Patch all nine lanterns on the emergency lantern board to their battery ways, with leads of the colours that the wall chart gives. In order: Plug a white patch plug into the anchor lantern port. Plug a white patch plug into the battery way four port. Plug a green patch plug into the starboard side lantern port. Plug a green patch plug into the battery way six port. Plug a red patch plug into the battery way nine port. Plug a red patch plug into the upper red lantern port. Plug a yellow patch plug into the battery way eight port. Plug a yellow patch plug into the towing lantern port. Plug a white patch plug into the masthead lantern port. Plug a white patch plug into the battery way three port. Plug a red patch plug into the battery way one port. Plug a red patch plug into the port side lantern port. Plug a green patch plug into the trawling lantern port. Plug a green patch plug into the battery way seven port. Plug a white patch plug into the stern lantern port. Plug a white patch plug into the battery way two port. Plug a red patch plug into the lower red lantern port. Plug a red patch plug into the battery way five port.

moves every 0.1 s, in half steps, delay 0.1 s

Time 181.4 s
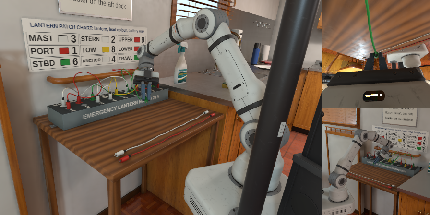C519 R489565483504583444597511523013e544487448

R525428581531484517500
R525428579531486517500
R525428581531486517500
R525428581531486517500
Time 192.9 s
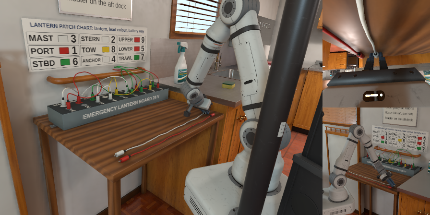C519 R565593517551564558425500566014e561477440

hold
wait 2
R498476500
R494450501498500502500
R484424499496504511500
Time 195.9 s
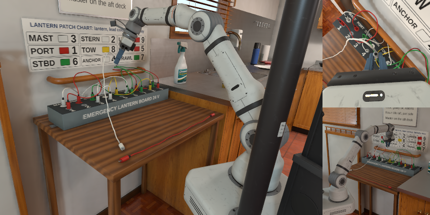C519 R445536516452588498482493598013e537492450

R452596502486514525500
R482608501491510518500
R496606503
R502592502
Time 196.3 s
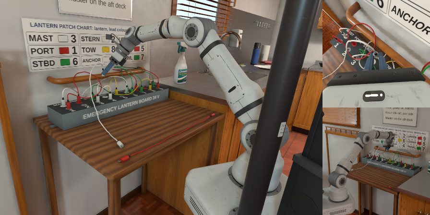C519 R433552516437577495491500600013e534496453

R502570500
R502538500
R502514500
hold
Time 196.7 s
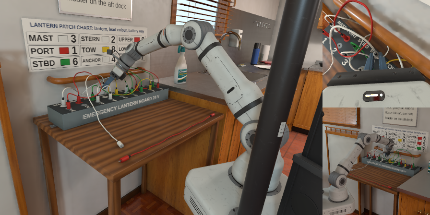C519 R432567517436577495492500600013e532498455

hold
hold
R500504498500498500500
R501508496500496500500
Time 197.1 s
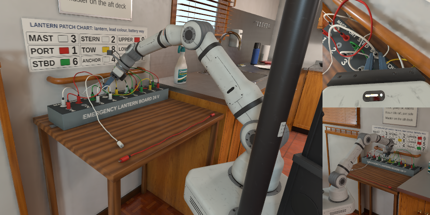C519 R433568517437577495491500600013e532498455

R501512496500494500500
R502510498
R502510498500496500500
R503510493500496500500
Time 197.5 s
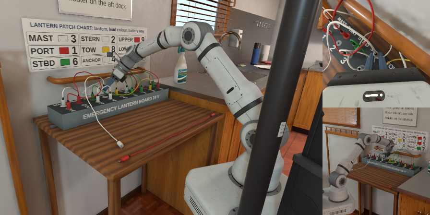C519 R433570516437577493489500599013e532499455

R505508491500494500500
R506504489500494500500
R506504489500494500500
R506504489500496500500
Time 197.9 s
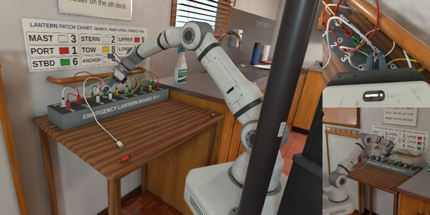C519 R434571514437577490484500599013e532499455

R506502489
R506498489
R506498489
R504500489
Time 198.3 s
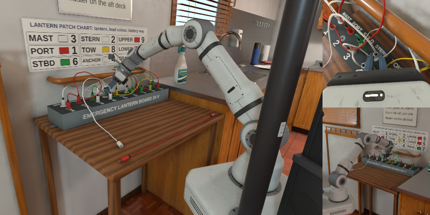C519 R435571512437577490483500599013e533497454

hold
R502500498
R502504500
R502508500
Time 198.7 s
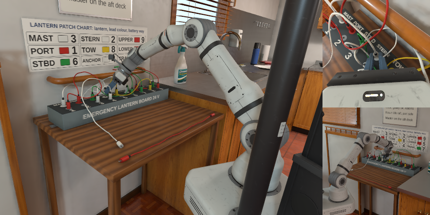C519 R436572511437577489483500599013e534496453

R500510500
R500512500
R502516500
R502518500
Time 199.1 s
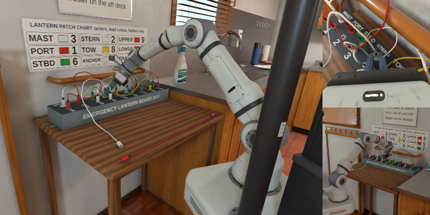C519 R436573511436576490483499599013e533497454

R502522500
R502524500
R502528500
R502532500
